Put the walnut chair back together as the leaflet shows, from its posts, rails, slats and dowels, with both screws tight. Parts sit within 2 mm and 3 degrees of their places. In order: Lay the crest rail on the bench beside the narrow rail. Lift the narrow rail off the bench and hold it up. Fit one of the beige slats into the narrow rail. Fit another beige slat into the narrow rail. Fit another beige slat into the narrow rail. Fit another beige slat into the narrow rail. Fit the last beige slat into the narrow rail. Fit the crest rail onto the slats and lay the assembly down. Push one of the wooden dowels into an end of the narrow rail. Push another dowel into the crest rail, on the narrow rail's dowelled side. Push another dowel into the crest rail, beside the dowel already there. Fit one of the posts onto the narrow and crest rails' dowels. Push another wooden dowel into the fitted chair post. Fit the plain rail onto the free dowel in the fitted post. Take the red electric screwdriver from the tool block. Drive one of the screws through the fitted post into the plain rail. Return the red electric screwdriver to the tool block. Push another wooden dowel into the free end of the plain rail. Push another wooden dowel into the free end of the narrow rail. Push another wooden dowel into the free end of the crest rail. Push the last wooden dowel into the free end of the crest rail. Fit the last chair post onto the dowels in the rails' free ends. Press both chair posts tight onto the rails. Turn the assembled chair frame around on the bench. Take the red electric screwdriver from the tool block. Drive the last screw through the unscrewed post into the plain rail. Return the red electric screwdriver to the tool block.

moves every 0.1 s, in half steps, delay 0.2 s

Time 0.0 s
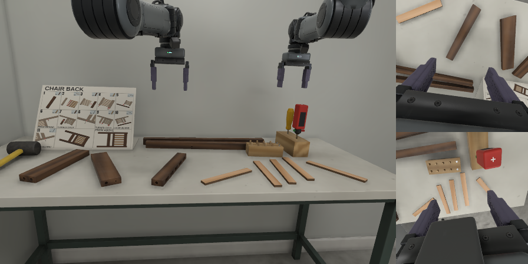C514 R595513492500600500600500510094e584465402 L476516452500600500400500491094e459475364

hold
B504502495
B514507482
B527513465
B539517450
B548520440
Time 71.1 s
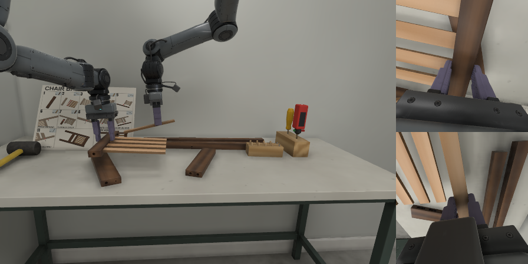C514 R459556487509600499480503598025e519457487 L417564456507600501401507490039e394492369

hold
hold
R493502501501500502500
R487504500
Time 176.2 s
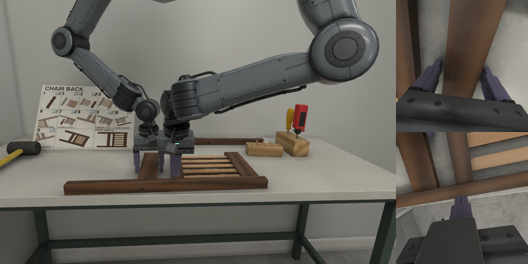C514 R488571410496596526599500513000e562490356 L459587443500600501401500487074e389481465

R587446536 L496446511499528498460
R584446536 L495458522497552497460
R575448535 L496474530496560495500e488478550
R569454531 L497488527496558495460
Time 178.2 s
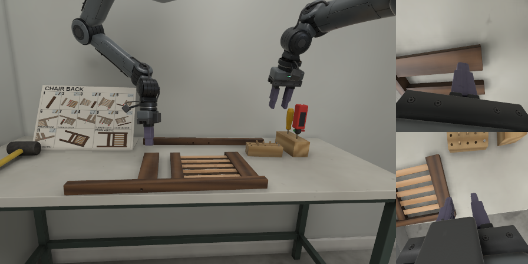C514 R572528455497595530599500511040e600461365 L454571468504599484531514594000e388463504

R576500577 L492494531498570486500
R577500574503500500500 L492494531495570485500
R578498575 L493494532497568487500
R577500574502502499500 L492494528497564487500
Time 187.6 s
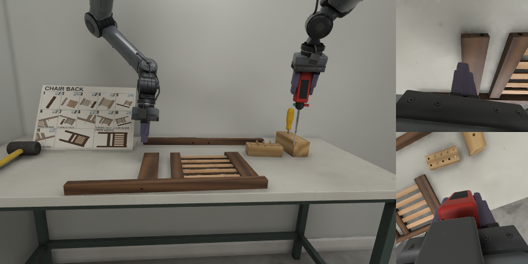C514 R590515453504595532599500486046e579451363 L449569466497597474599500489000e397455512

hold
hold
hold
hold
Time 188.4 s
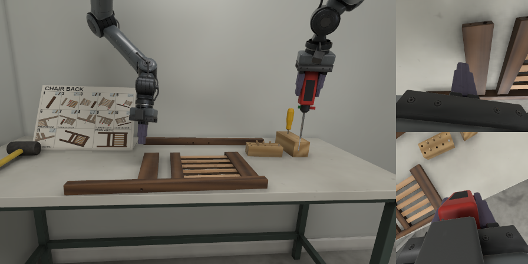C514 R588515441507595532598500480046e568451348 L448568462496597474599500483000e400455511

R439530457508522525500e489528438 L508508577500466500500
R434534454508524528500e481538432 L509518584500462500500
R429538448510526531500e475542424 L509548569500472500500
R425540446510528533500e467540415 L505576540500486500500
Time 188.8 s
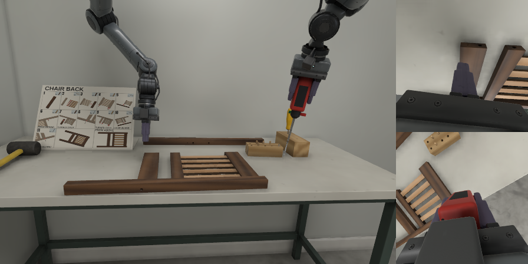C514 R578520434498593536593515468046e567454339 L450570475501597474600500503000e398451512

R424542442510530533500 L503574510
R422540443510530533500 L500552500
R421540444510530533500e443536412 L500526500
R425540446510530533500 L500508500
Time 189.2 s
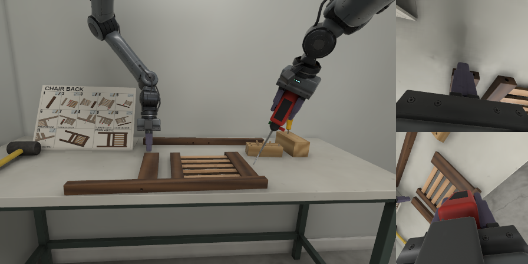C514 R561530422484588545578539451046e560463321 L451584482503596474599500513000e401458509

R423540445510530533500
R426538445510530533500
R425538443510530533500
R426538445510530533500
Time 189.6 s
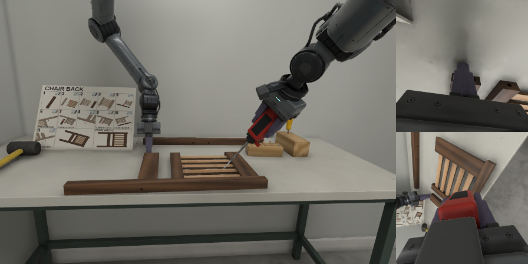C514 R544539410475579556552560439046e547469302 L451586482503597474599500513000e402460508

R425538446512530535500
R426540445512530532500
R426540445510530533500
R428538443510530533500
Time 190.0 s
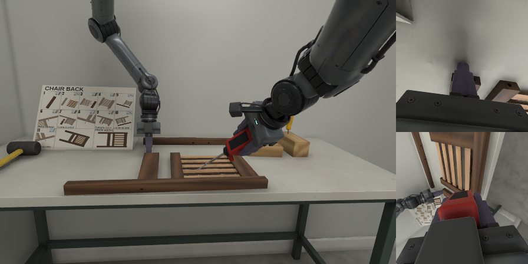C514 R527547398470566569519575437046e533469286 L451586482503597474599500512000e402460508

R429538445510528533500
R428540443510528533500
R427538446510530533500e442500479
R426538445510530533500e442504484
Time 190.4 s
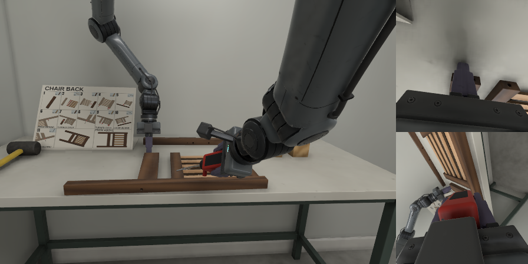C514 R512556386472553580485580442046e520467277 L451586482503597474599500512000e402460508

R431540444509530532500
R431540444509530532500
R429538445510530533500 L500500500
R431540444510530533500
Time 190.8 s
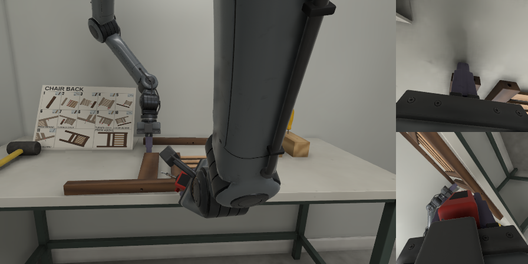C514 R496565374480540589453576455046e506468273 L451586482503597474599500512000e402460508

R431540444510530533500
R431540444510530533500
R433540447509528532500
R440542454509526529500
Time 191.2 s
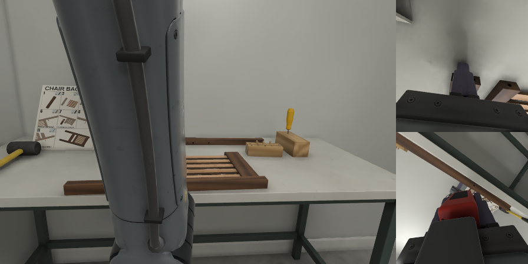C514 R480574361493529596427564475046e490473276 L451586482503597474599500512000e402460508

R462540483506518519500
R481536511
R497522515500500503500
R502508506
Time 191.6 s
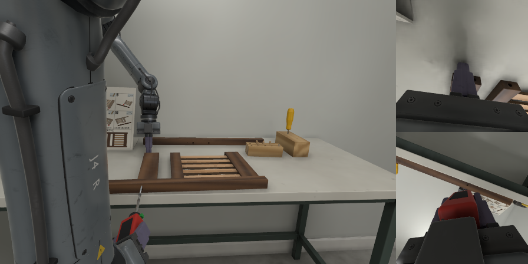C514 R469583354504523597414550492046e478481287 L451586482503597474599500512000e402460508

R500500497500500500500
R500498500
hold
hold
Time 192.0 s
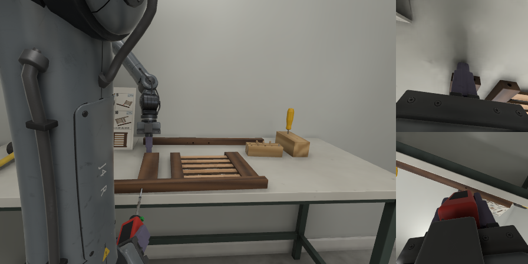C514 R469585355504523597414550492046e478483290 L451586482503597474599500512000e402460508

hold
R501498502 L501500502
hold
hold
hold
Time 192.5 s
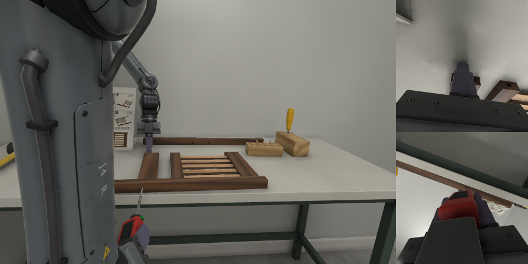C514 R469585356504523597414550492046e478483290 L451586482503597474599500513000e402460508

R497506503 L500500497
R495510507 L500500494
R495510510 L501500492
R495510507 L501500492
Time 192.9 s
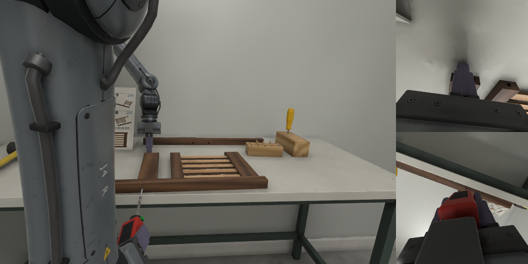C514 R469586356504523597414550492046e478484291 L451586482503597474599500512000e402460508

hold
hold
hold
hold
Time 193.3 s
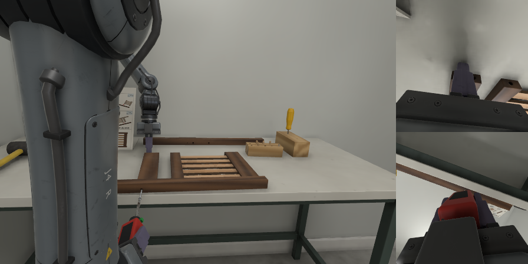C514 R468588358504523597414550492046e478486294 L451586481503597474599500512000e402461508

hold
hold
R499500498
hold
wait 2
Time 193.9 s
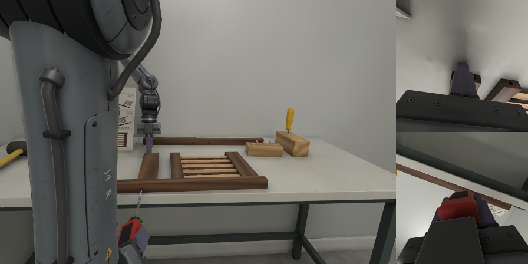C514 R468588357504523597414550492046e478486294 L451586481503597474599500512000e402461508

R498498504
R498498507
R498500510
R498500513
R497498518 L502500499
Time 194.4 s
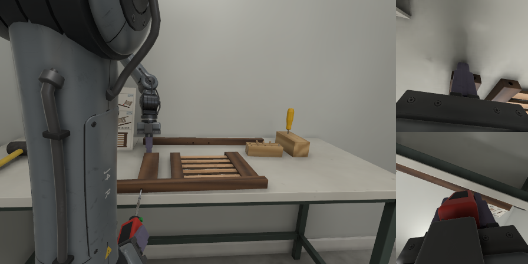C514 R468588358504523597414550492046e478486295 L451586481503597474599500512000e402461508

R497498521 L500500497
R498498523
R498498523 L499500498
R497498521 L502500496
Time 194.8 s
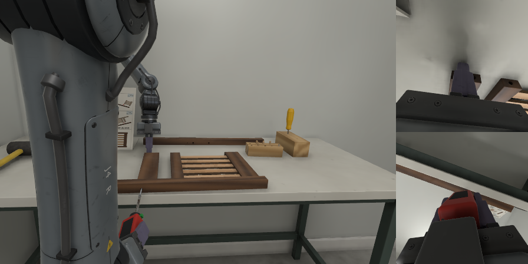C514 R467588362504523597414550492046e477486296 L451586480503597474599500512000e402461508

R497498518 L501498492
R497498515 L501498489
R496498514 L501498486
R497498518 L503498482
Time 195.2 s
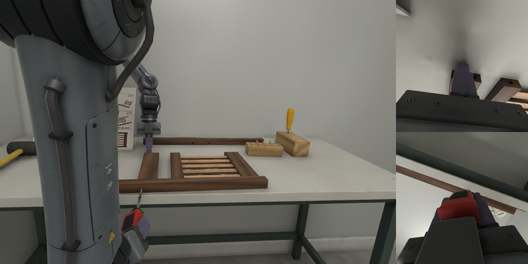C514 R467588366504523597414550492046e476487297 L451586480503597475599500513000e402461508

R497498524 L502498477
R496496530 L503498473
R496494535 L502498469
hold
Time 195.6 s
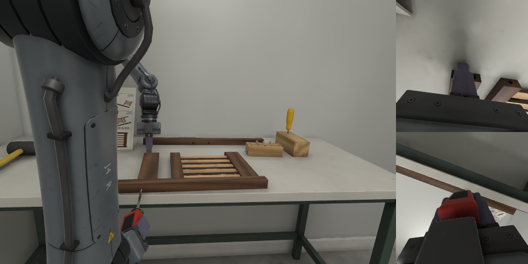C514 R467588366504524597414550492046e476487297 L451585480503597477599500513000e401460508

R496496535 L503500466
hold
hold
R496496535
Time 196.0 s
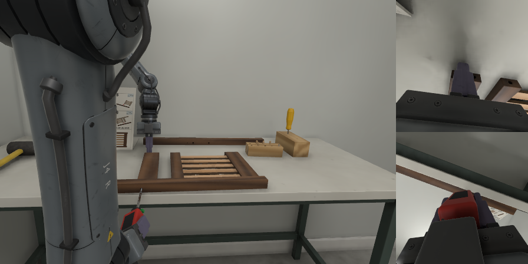C514 R466588367505524597414550492046e476487297 L452585481503598479599500513000e401460508

hold
R496498535
hold
R496498535
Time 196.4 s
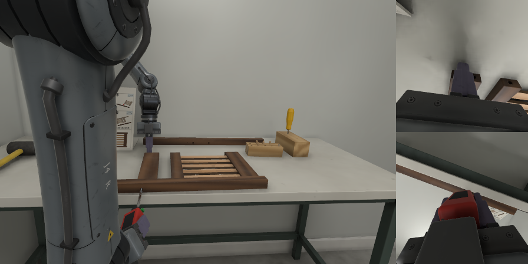C514 R466587367505523597414550492046e476487297 L452585481503598479599500513000e401460508

hold
R496496535 L504498465
hold
R496498535
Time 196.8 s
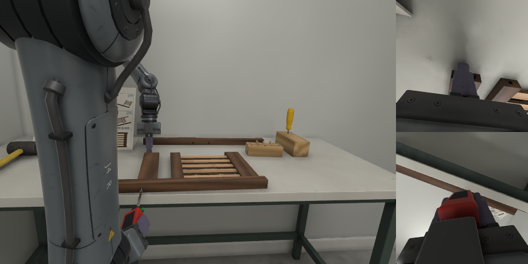C514 R466588368505523597414551492046e476487297 L452585481503598479599500513000e401460508

R496498535
L503500463
R496498535
R496498535
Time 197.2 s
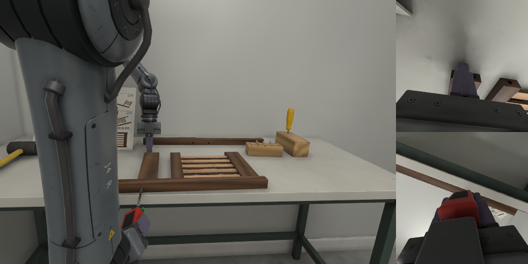C514 R466587368505523597414551492046e476487297 L452585481503598479599500513000e401460508

hold
R496496535
R494498536
hold
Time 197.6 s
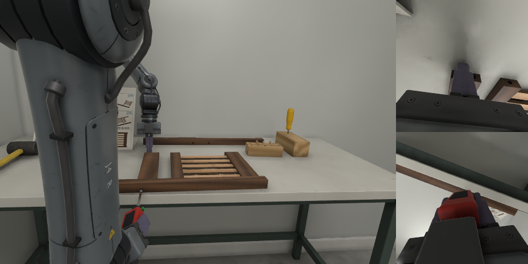C514 R466587369505523597414551492046e476487298 L452585481503598479599500513000e401460508

hold
R496496535
R496498535
R494498536
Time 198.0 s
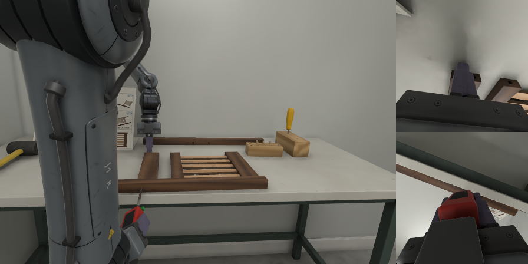C514 R466587369505523597414551492046e476487298 L452585481503598479599500513000e401460508

hold
R494498536
hold
R496498538
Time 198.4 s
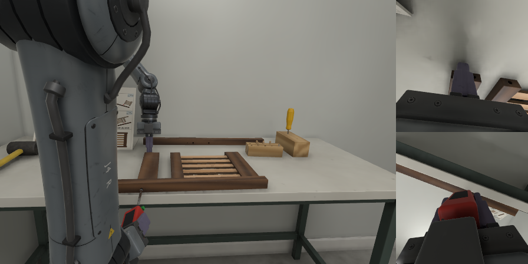C514 R466587369505523597414551493046e476487298 L452585481503598479599500513000e401460508

L503500461
hold
R494498536
hold
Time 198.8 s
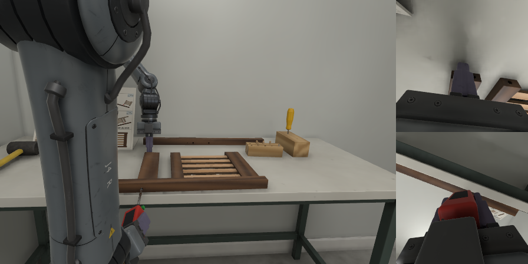C514 R466587370505522597414551493046e476487298 L452585481503598479599500513000e401460508

R494500536
R496500538 L503500461
R496498538
hold
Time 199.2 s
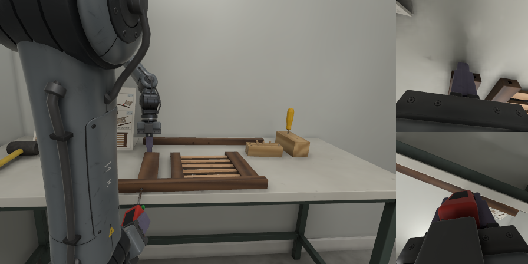C514 R466587370505522597414551493046e475487298 L452585481503598480599500513000e401460508

R496498538
hold
R496498538
R494498539
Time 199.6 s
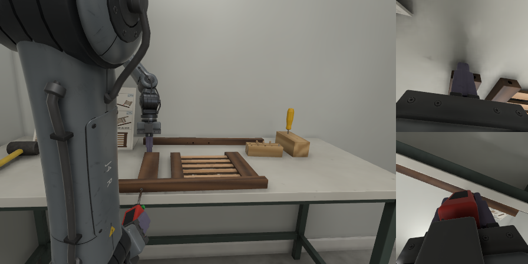C514 R466587370505523597415551492046e475487298 L452585481503598480599500513000e401460508

hold
R494498539
hold
R494498539
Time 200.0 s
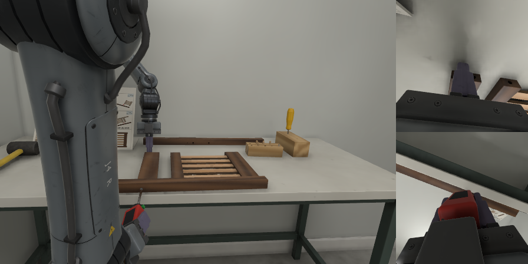C514 R466587371505523597415551492046e475487298 L452585481503598480599500513000e401460508

hold
R494498539 L503500458
hold
hold
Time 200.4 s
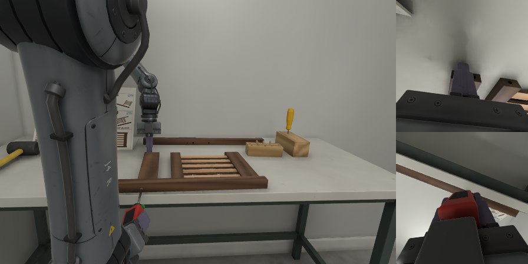C514 R466587371505523597415551492046e475487298 L452585481503598480599500514000e401460508

R496498538
L503498458
hold
L503500461
R497498527 L501502470
R497498515 L500502482
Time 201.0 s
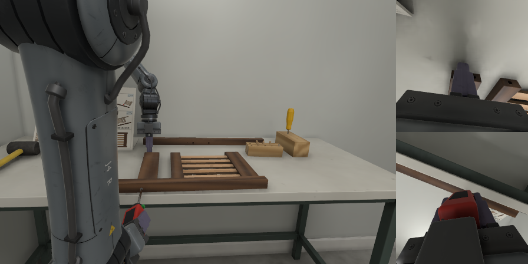C514 R466587371505523597415552492046e475488299 L452585481503598480599500514000e401460508

R500500503 L497502497
R502500490 L497496508
R505496469 L497468515
R506488455 L499438511
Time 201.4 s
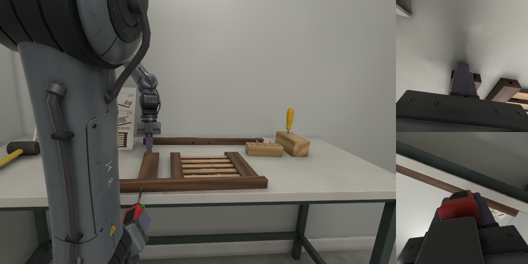C514 R466587371504523597414551492046e476487298 L451586481503597476599500513000e402460508

R501460465 L498432504
R501432483e493446424 L499444498
R500432494 L499468498
R502450499
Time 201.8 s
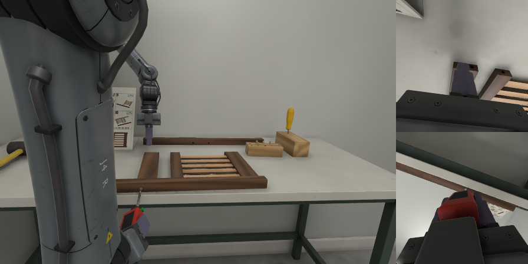C514 R467584364504523597414550492046e476483291 L451575483504597475599500513000e399452512

R501472502
hold
hold
hold
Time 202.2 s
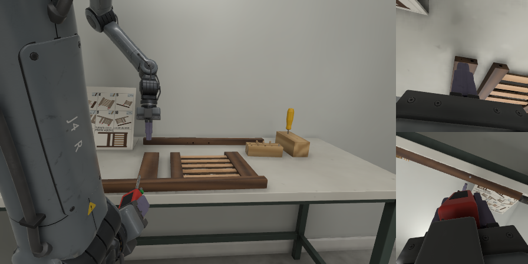C514 R467573364504524597414550491046e474475281 L451571483503597475599500513000e398449513

B504500501
B513498503
B525496505
B537495508
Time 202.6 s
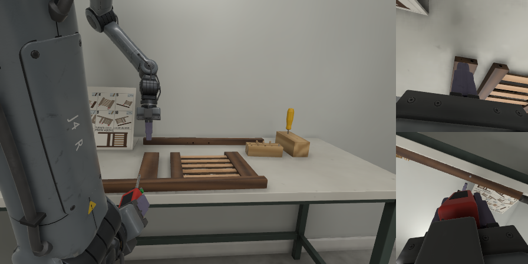C514 R467573364504523597414550491046e475475281 L451571483503597474599500513000e398449513

B548494511
B555492512
B560491513
B561492513
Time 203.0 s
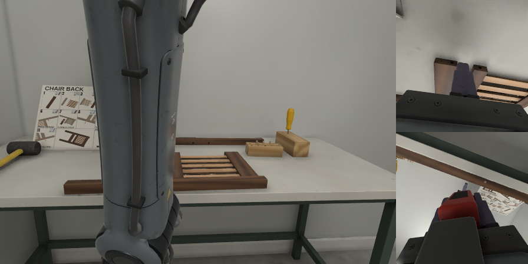C514 R485573371501523597414550489046e491475288 L465571490504597475599500515000e409449518

B559492513
B555493512
B548493511
B538495508
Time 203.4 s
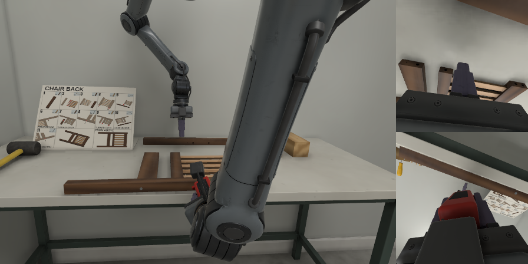C514 R510573383497523597415550486046e520475300 L486571501505597475598500519000e429449526

B525496506
B513498503
hold
hold
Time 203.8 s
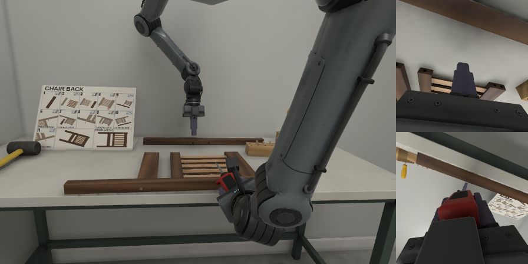C514 R525573391495523597415550484046e538475308 L498571508506597475598500522000e441450532

hold
hold
hold
hold
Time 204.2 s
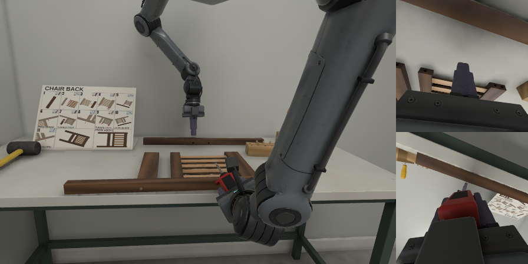C514 R524573390495523597415550484046e539475309 L497571507506597475598500522000e442450532

R503496503500500497500
R513484518497494490500
R526472536493488480500
R541458554492484470500
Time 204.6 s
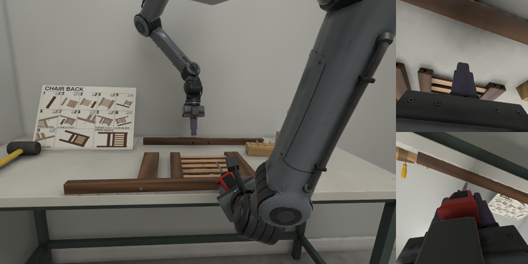C514 R525572391495524597416551483046e539475308 L497571508506597475598500522000e442450532

R548450565490480464500
R550446568489480459500
R552444569490480458500
R550444570490478461500
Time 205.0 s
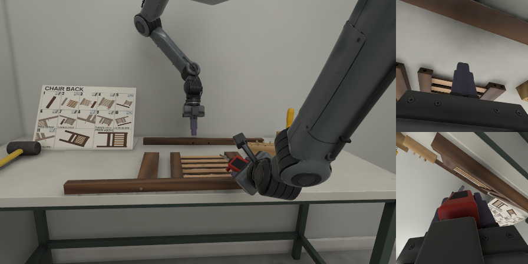C514 R534563403489534594434568468046e546470303 L497571508506597475598500522000e442450533

R553444571490478461500
R556444571489480459500e549504508
R553444571489480459500
R553444571490480461500
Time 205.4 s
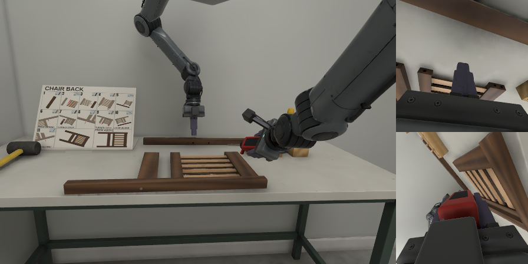C514 R545551419486546588464580453046e556468301 L497571508506597475598500522000e442450533

R554446569490478461500
R554446569489478459500
R557448572489478459500
R557454575490474461500
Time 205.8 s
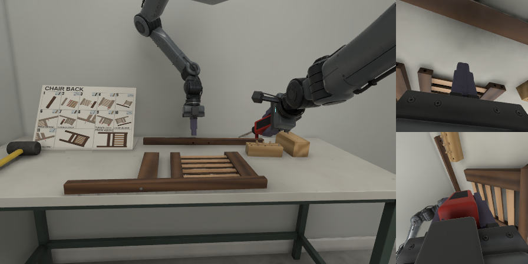C514 R557539434488557581498581442046e565471305 L497571508506597475598500522000e442449532

R558460577489470462500
R559468578487466464500
R561478580488464465500
R562488581487460466500
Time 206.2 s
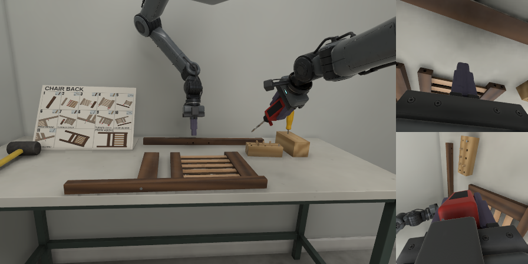C514 R570530451491567573534571438046e576480319 L497571507506597475598500522000e442449532

R562494581485458468500
R563496583487456469500
R563500583485456471500
R563500583485456471500
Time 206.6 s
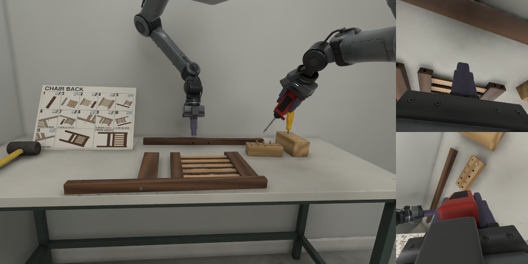C514 R583528469489577563568552448046e592485346 L497571508506597475598500522000e442449532

R563498583485456471500
R563500580485456471500
R565500579485456468500
R563500580487456469500
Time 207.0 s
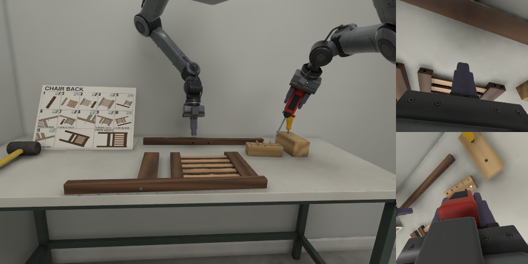C514 R597529487488586549591529472046e605479375 L497571508506597475598500522000e442449532

R561498577487458472500
R552498563488466476500
R538498544492476481500
R520500523497488490500
